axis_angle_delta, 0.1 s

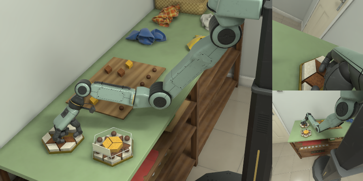R 697 325 805, 0 0 -100, 56 83 0, 26, tips 22 25 129, 22 87 131, 8 52 88, -13 49 79. Base. Camera -228 1336 1996, 39 -72 -58, -90 -42 -8

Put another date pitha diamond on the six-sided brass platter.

position: 0.0 0.0 0.3; gripper: 2.6; thumb: 0.0 0.0 0.0; index: 0.0 0.0 0.0; middle: 0.0 0.0 0.2; ring: 0.0 0.0 0.0
base: 0.0 0.0 0.0
